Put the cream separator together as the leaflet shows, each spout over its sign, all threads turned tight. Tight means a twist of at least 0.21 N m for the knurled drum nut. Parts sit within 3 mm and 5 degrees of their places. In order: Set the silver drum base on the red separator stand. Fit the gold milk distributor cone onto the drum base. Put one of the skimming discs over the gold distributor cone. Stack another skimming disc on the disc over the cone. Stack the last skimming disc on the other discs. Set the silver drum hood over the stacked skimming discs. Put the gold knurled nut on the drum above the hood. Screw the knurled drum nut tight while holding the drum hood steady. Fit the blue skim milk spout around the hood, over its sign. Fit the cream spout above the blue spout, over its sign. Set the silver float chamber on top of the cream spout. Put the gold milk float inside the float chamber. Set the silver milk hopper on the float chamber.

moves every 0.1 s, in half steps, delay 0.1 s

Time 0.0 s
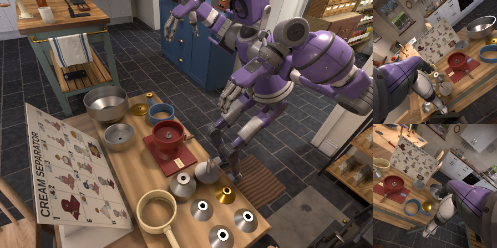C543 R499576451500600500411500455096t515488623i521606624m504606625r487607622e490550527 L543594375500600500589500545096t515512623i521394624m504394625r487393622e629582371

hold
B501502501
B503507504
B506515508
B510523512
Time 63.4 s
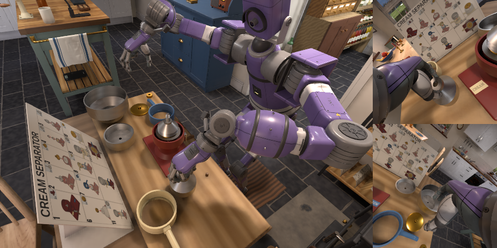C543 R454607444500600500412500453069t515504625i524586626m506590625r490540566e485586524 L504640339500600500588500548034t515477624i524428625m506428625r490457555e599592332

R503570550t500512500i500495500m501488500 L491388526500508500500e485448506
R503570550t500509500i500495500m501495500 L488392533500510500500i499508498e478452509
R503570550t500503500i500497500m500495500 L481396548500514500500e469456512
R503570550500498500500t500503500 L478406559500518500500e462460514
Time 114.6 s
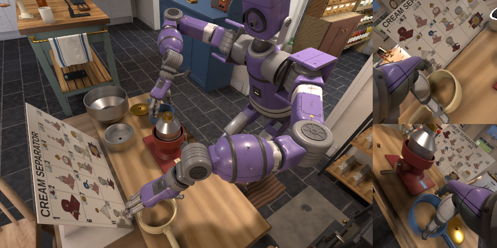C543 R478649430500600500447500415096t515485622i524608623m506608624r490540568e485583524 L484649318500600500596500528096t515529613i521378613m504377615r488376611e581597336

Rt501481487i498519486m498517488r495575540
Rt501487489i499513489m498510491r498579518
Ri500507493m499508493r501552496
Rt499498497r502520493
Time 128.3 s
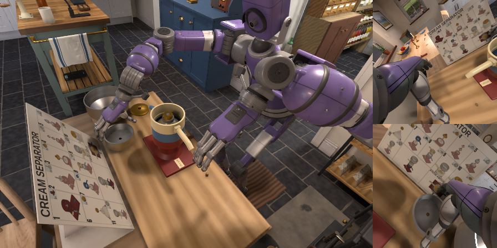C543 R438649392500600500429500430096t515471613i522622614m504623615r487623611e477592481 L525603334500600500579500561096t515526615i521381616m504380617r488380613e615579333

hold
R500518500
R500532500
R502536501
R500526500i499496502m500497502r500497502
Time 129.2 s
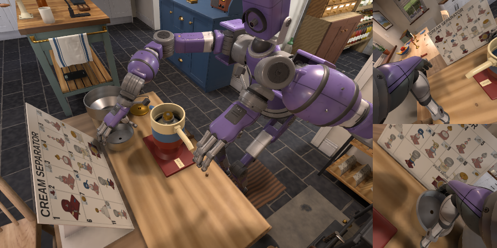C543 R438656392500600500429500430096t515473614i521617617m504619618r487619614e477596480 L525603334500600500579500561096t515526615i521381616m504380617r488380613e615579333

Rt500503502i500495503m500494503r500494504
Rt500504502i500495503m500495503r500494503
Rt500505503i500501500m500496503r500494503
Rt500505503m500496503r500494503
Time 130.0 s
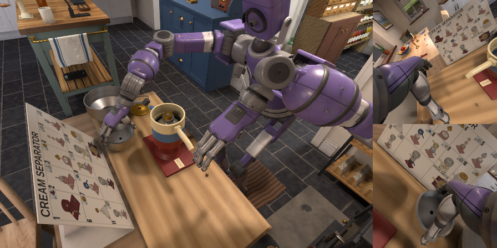C543 R438656392500600500429500430096t515479619i521614620m504611624r487608621e477596480 L525603334500600500579500561096t515526615i521381616m504380617r488380613e615579333

Rm500493500r501496501
Rt498513504m500492501
R499502502t498511503i499488504r501494501
R499504502r501495501
hold
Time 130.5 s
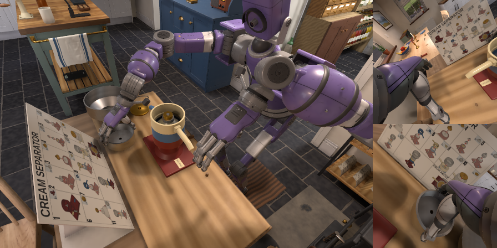C543 R438656392500600500429500430096t516482620i521612620m504611623r487608621e477596480 L525603334500600500579500561096t515526615i521381616m504380617r488380613e615579333

R500504500
hold
Rt497511503m501492502r501496501
R500502500
R500500500
R500484500
R500458500
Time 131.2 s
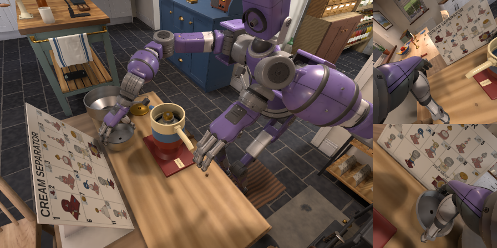C543 R438656392500600500429500430096t515482620i521612621m504611623r487608621e477596480 L525603334500600500579500561096t515526615i521381616m504380617r488380613e615579333

R500424500e499462504
R500400500t497511502i499490503e502448507
R504388498e503446500
R510386497500498500500e508448499 Le502494501
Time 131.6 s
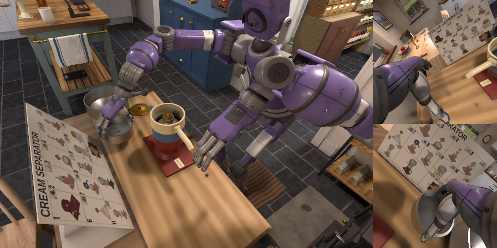C543 R438643392500600500429500430096t515482620i521612621m504611623r487608621e477589481 L525603334500600500579500561096t515526615i521381616m504380617r488380613e615579333

R521390496500496500500e507450498
R533390492500494500500e510446497
R553406490501490498500
R569410484500488500500t496509502i499489504m501491501
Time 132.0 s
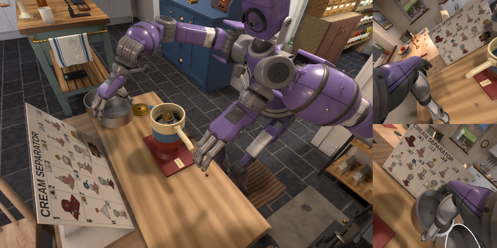C543 R441620391500600500430500428096t515483620i521612620m504612623r487608621e478579481 L525603334500600500579500561096t515526615i521381616m504380617r488380613e615578333

R583428482500486500500
R593440479500484500500
R600454477500482500500
R605462476500480500500e511472488
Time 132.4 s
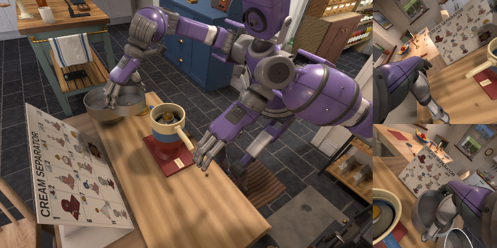C543 R458605388500600500437500422096t515483620i521612620m504612623r487608621e481571481 L525603334500600500579500561096t515526615i521381616m504380617r488380613e615578333

R604470478501480498500e512472487
R606468479501480498500e514470481
R594478481501484498500e513478480
R569494484500488500500e508490483
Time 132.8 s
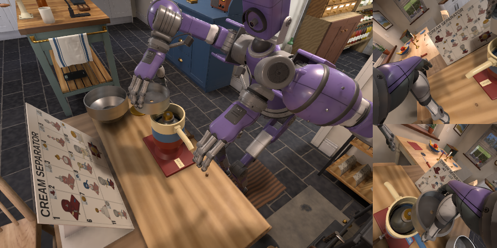C543 R479597383500600500449500414096t514482620i521612621m504612623r487608621e483565478 L525603334500600500579500561096t515526615i521381616m504380617r488380613e615578333

R543516490500492500500t497508502r501495502e502502491
R521532496e496510499
R507534500
R500518500r501493502
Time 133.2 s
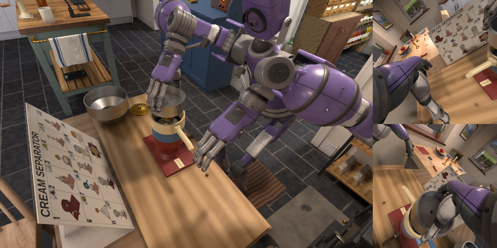C543 R490600381499600500455500411096t514482620i521612621m504611623r487608621e484564475 L525603334500600500579500561096t515526615i521381616m504380617r488380613e615578333

hold
hold
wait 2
R500510500t498509502m500491502
R500522500
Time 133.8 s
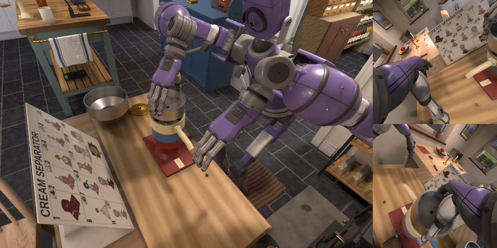C543 R490602381500600500454500411096t514482620i521612621m504611623r487608622e483566475 L525603334500600500579500561096t515526615i521381616m504380617r488380613e615578333

R500526500
R500522500t497507502i499492503m500494501r501495501
R500514500t499502500i500497501m500498500r500498500
Rt500499500i500501500m500501500r500501500
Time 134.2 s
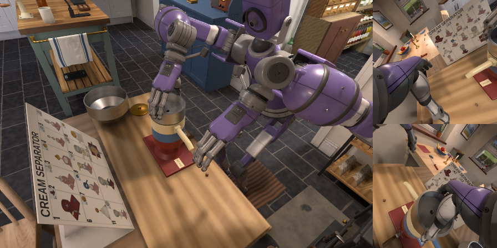C543 R490607381500600500454500411096t515482620i521612621m504611623r487607622e482568476 L525603334500600500579500561096t515526615i521381616m504380617r488380613e615578333

R500502500t500499499i500501499m500501499r500502499
Rt500498499i500502499m500502499r500502499
Rt500498498i500502498m500502498r500503498
Rt500496497i500506496m500507495r500507496
Rt501495496i500506496r500511493
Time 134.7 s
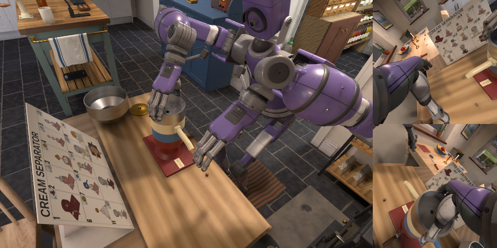C543 R490607381500600500454500411096t515479618i522614619m504614622r487610620e482568476 L525603334500600500579500561096t515526615i521381616m504380617r488380613e615578333

Rt500496498i500503498r500508494
R500496500
R500474500t499500500
R499448502t500503501i499497502m500497502r500497502
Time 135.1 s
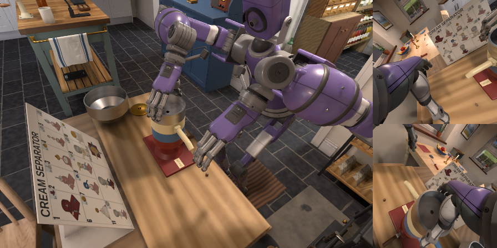C543 R490607381500600500454500411096t515474615i522619616m504620617r487620613e482568476 L525603334500600500579500561096t515526615i521381616m504380617r488380613e615578333

R494432511500496500500t500509505i499491506m500491506r500492506e511468508
R485436524503492500500t500512507i500488507m500487507r500489507
R472458544500488500500i500487507m500487506r500489506
R459490562500482500500t500506503i500487504m500487503r500488503
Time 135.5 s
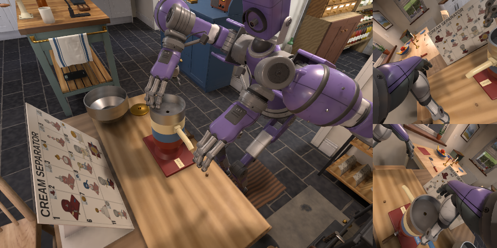C543 R488595383500600501457501410096t515481619i521612621m504612622r487613618e484563477 L525603334500600500579500561096t515526615i521381616m504380617r488380613e615578333

R449516579500478500500t500506502i500489502m500489501r500489502
R445526584500476500500t500510502i500491501m500488500r500489501
R443532587501474498500t500510502i500490500m500488500r500487500e490544590
R443534590501474498500i500487500m500488500r500489500e497542585
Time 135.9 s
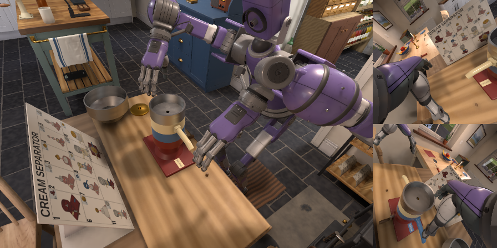C543 R479596398499600500470500405092t515490623i521597625m504597625r487599622e480570493 L525603334500600500579500561096t515526615i521381616m504380617r488380613e615578333

R443534590500474500500t500506500i500488500m500488500r500489500e501542576
R443534587500476500500t500510500i500488500m500488500r500488500e506542572
R444540585500476500500t500512500i500488500m500488500r500488500e509538564
R445546584502476501500t500512500i500488500m500488500r500488500
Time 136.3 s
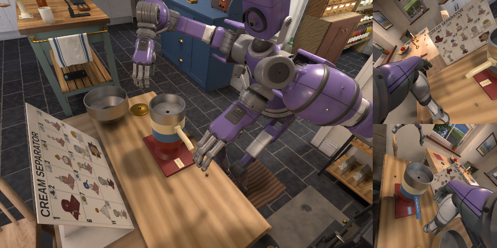C543 R467603416500600500488500401067t515500624i521583625m504582625r487584622e480579509 L525603334500600500579500561096t515526615i521381616m504380617r488380613e615578333

R449556579502476501500t500512500i500489500m500489500r500488500
R451566576501478498500t500511500i500495500m500495500r500495500
R458574563501480498500t500511500i500496500m500496500r500495500
R462586557500482500500t500511500
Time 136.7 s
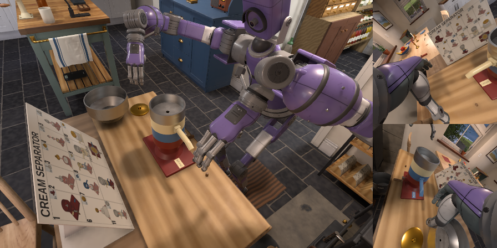C543 R456614432500600500505500400039t515515624i521569625m504569625r487570622e483587520 L525603334500600500579500561096t515526615i521381616m504380617r488380613e615578333

R470594547502486501500t500502500i500497500m500498500
R475600536502490501500t501507499i500494499m500497499e508526519
R484604525500492500500t500503500i500499500m500501500
R490600517t500506499i500498499m500499499
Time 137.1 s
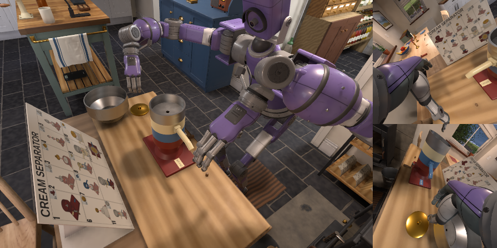C543 R450633443500600500515500401028t515523624i521566625m504566625r487568622e485594525 L525603334500600500579500561096t515526615i521381616m504380617r488380613e615578333

R494586511500498500500t500501500i500503500m500502500
R498562503
R500534500m500501501
hold
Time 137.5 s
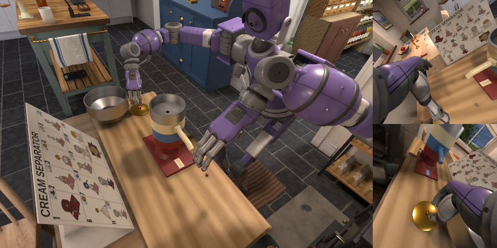C543 R448651445500600500518500402024t515527624i521566625m504567625r487568622e485600526 L525603334500600500579500561096t515526615i521381616m504380617r488380613e615578333

R500500500
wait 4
R500498500
hold
hold
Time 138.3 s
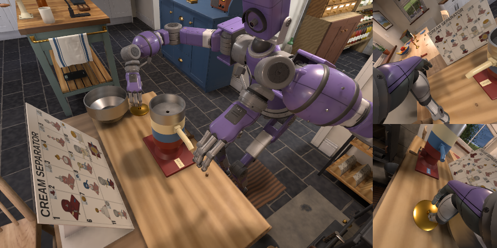C543 R448652445500600500517500402025t515527624i521567625m504567625r487568622e486600526 L525603334500600500579500561096t515526615i521381616m504380617r488380613e615578333

hold
R500516500
R500532500
R501536498
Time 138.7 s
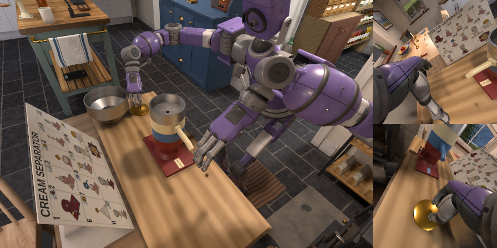C543 R448654445500600500517500402025t515527624i521567625m504567625r487568622e486600526 L525603334500600500579500561096t515526615i521381616m504380617r488380613e615578333

R501526498t500501501i500499501m500497500r500497500
R500516500t500504501i500497501m500495500r500494500
R500508500t500504500i500496500m500495500
Rt500506500i500493500m500494500r500494500
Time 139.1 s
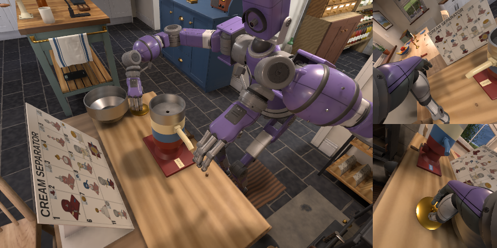C543 R448659445500600500517500402021t515529625i521565626m504564626r487564622e486602526 L525603334500600500579500561096t515526615i521381616m504380617r488380613e615578333

Rt500506500i500494500m500494500r500494500
Ri500494500m500494500r500494500
Rt500505500i500493500m500494500r500494500
Ri500494500m500497500r500494500
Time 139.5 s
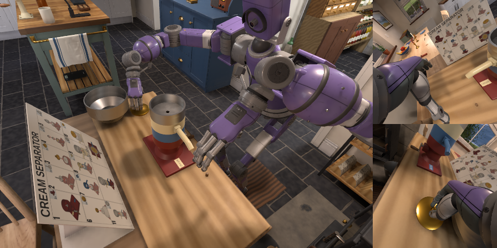C543 R448659445500600500517500402009t515534625i521558626m504558626r487557622e485603526 L525603334500600500579500561096t515526615i521381616m504380617r488380613e615578333

Rt500502499i500496499r500494500
Rt500508497i500497498m500498498
Rt501513495i500495497m500496497
Rt501513496m500496498
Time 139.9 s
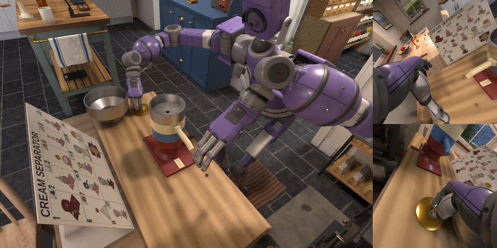C543 R448659445500600500517500402006t515535625i521556626m504556626r487551622e485602526 L525603334500600500579500561096t515526615i521381616m504380617r488380613e615578333

Rt501511497
Rt500510497
R500496500i499495498
R501492498
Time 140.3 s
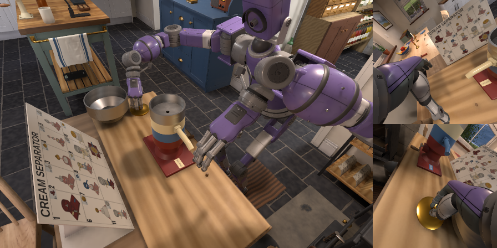C543 R448659445500600500517500402004t516537624i522556625m504557626r487550622e485602526 L525603334500600500579500561096t515526615i521381616m504380617r488380613e615578333

R512484491
R525478484e500486503
R534468478e499480502
R535458476m501494497
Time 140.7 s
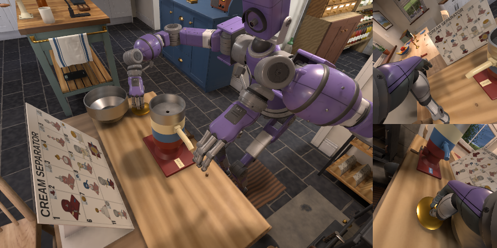C543 R452655442500600500517500402004t515537624i521556625m504557626r487550622e486601526 L525603334500600500579500561096t515526615i521381616m504380617r488380613e615578333

R525434484
R510410493
R501392498
R501388498
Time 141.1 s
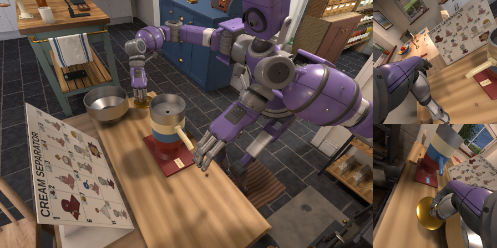C543 R456640440500600500517500402004t515537624i521556625m504557626r487550622e486597526 L525603334500600500579500561096t515526615i521381616m504380617r488380613e615578333

R502384497t501511496i499494498e494460488
R503384492500502500500t501512496i499493498m500493497
R510390480500506500500t501514496
R519394464500512500500
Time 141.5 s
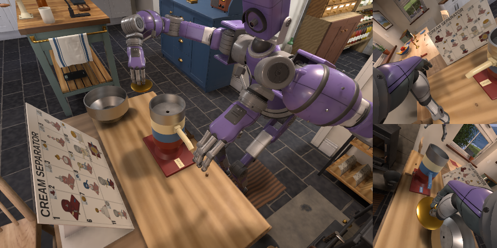C543 R456617439500600500517500401004t516537624i521556625m504557626r487550622e484589524 L525603334500600500579500561096t515526615i521381616m504380617r488380613e615578333

R531406446500518500500
R540422430500522500500t501513495i499492497e489452452
R549440417500526500500e489454444
R553456410500528500500e492456441
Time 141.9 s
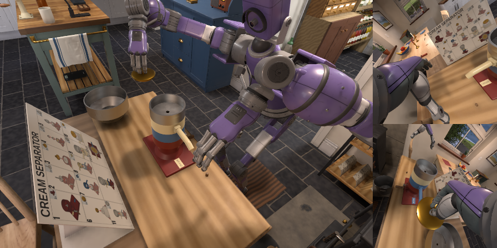C543 R463598427500600500503500400004t516538624i521556626m503557626r487550622e482581516 L525603334500600500579500561096t515526615i521381616m504380617r488380613e615578333

R556472402500530500500t500508497i500494498m501494497e493458432
R556478402498532499500e497458428
R557484400498532499500e501456421
R557484400500532500500t500511497
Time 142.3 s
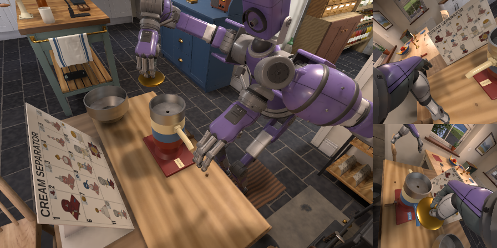C543 R475593407500600500481500402004t516537624i521555625m504556625r487550622e481572502 L525603334500600500579500561096t515526615i521381616m504380617r488380613e615578333

R557482400499532502500
R554486408499530502500t500512496i499494497
R543496425497524500500t500513495i499493497m501494497
R531512446498518499500m501493497
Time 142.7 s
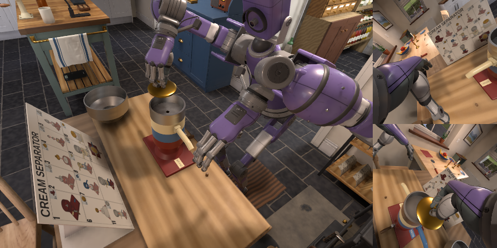C543 R486590387500600501461500408004t516537624i521555625m504556625r487550622e483563483 L525603334500600500579500561096t515526615i521381616m504380617r488380613e615578333

R517528470e507496470
R507536488500504500500t500509497i499495498m500494497
R501526498
R500512500
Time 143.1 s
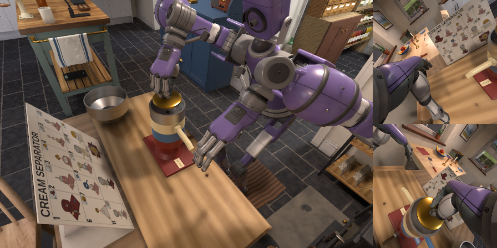C543 R489595381500600500455500411004t516537624i521555625m504557625r487550622e485562476 L525603334500600500579500561096t515526615i521381616m504380617r488380613e615578333

hold
hold
R502514501496500502500
R502530501495500504500
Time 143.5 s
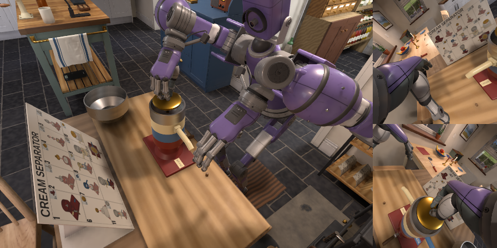C543 R489596381500600500455500411004t516537624i521556625m503556625r487550622e485562476 L525603334500600500579500561096t515526615i521381616m504380617r488380613e615578333

R502540501496500502500
R502540501
R503532500499500502500
R500522500t499509498
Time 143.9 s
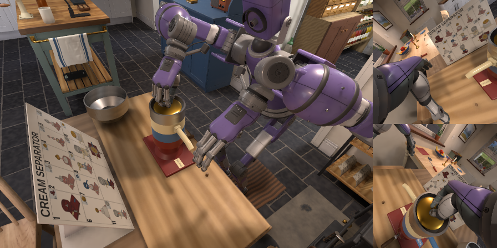C543 R489604381498600497455497411004t516537624i521556625m503556625r487550622e483566477 L525603334500600500579500561096t515526615i521381616m504380617r488380613e615578333

R500514500
Rt499507498i500496499m501496498
Rt500503499i500499500m500499500
R500500500t500500499i500501500m500501500r500501500
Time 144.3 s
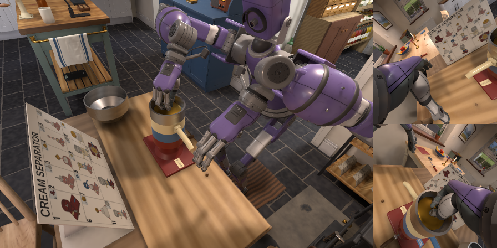C543 R489606381498600497455496411005t515537625i521556625m504557625r487550622e482567477 L525603334500600500579500561096t515526615i521381616m504380617r488380613e615578333

Rt500499500i500501500m500501500r500502500
Rt500498500i500502500m500502500r500503500
Rt500498500i500502500m500502500r500503500
Rt500494499i500506499m500506499r500507500
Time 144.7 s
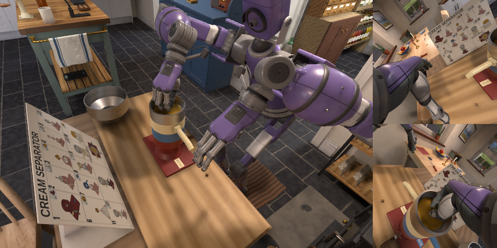C543 R489607381498600497455496411009t515534625i521558625m503559626r487553622e482567477 L525603334500600500579500561096t515526615i521381616m504380617r488380613e615578333

Rt500494500i500507500m500507500r500511500
Rr501509499
Rm501503500r500508500
hold
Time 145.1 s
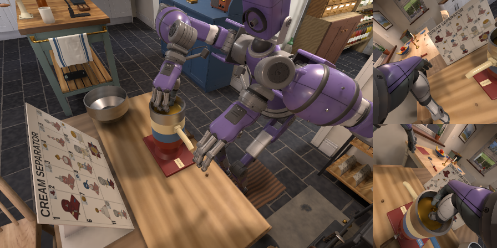C543 R489606381498600497455496411021t515529624i521565625m503566626r488563621e482567477 L525603334500600500579500561096t515526615i521381616m504380617r488380613e615578333

Ri500501500
hold
hold
R500472500e507482500
R499446502t500497500i500503500m500502500r500503500e512470501
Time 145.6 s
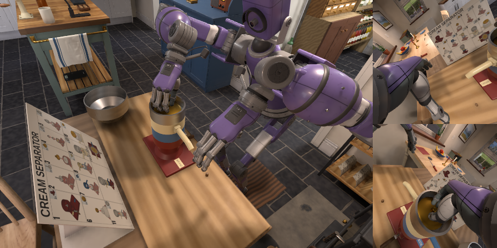C543 R489606381498600497455497411023t515528625i521566625m504566625r487566622e482567477 L525603334500600500579500561096t515526615i521381616m504380617r488380613e615578333

R494434508497502500500t500495500i500505500m500504500r500505500
R486448519496502502500i500504500
R466476539495506504500
R450506560494508505500
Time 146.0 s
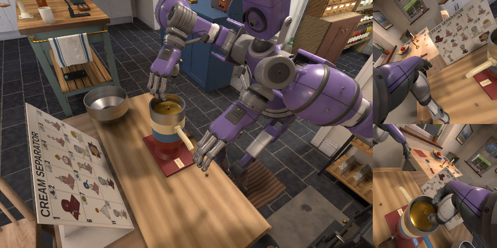C543 R487595384497600495454494412031t515524625i521570625m504570625r487571622e484563479 L525603334500600500579500561096t515526615i521381616m504380617r488380613e615578333

R438526573490510507500
R431534583488512509500e490534600
R429538585488512509500e498536603
R432538584490512507500
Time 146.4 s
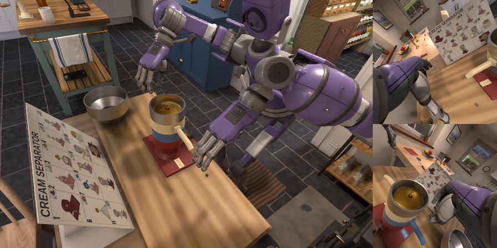C543 R474600399491599489448485416032t515523625i521570625m504570625r487571622e481568496 L525603334500600500579500561096t515526615i521381616m504380617r488380613e615578333

R429540585490512507500
R431538583488512509500
R431536583488512509500
R429536585488512509500e531540586
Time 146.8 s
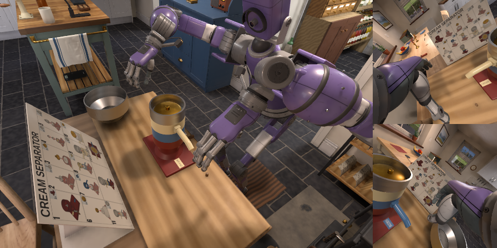C543 R460608416484597481442475423032t515523625i521570625m504570625r487571622e483578516 L525603334500600500579500561096t515526615i521381616m504380617r488380613e615578333

R432536581490512507500e534536578
R432538584491512508500e537534570
R432540584488512509500e539532564
R431540583488512509500
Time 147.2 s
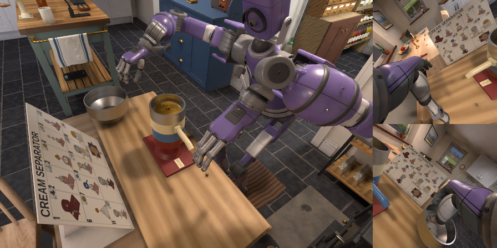C543 R445615433476594476437466430032t515523625i521570625m504570625r487571622e490586533 L525603334500600500579500561096t515526615i521381616m504380617r488380613e615578333

R438546573490512507500
R451554558492510507500
R471558536
R488554516
